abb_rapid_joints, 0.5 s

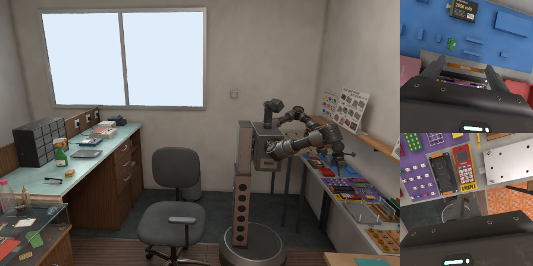R joints 136 43 -124 128 -67 10 -10, 476 -299 1014, 25 0 -97, 0 -100 -1, 13. L joints 111 32 -121 110 -58 -18 -15, 606 237 910, 50 0 -87, 0 -100 0, 90. Torso joints 662. Base. Camera -318 -1877 1754, -7 96 -29, 100 7 0
T_ROB_R: MoveAbsJ [135.5,43.1,-124.3,127.6,-66.9,10.2,-9.8], vmax, fine, tool0;
T_ROB_R: g_MoveTo 12.8;
T_ROB_L: MoveAbsJ [111.4,31.7,-121.3,110.1,-58.1,-18.4,-15.0], vmax, fine, tool0;
T_ROB_L: g_MoveTo 89.9;
Set_torso [662.4];
Set_base [0.0,0.0,0.0];

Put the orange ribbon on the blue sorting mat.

T_ROB_R: MoveAbsJ [135.6,43.1,-124.3,127.6,-66.9,10.3,-9.7], vmax, fine, tool0;
T_ROB_L: MoveAbsJ [104.9,26.0,-122.1,86.0,-50.1,-11.0,-30.5], vmax, fine, tool0;
T_ROB_L: g_MoveTo 84.0;
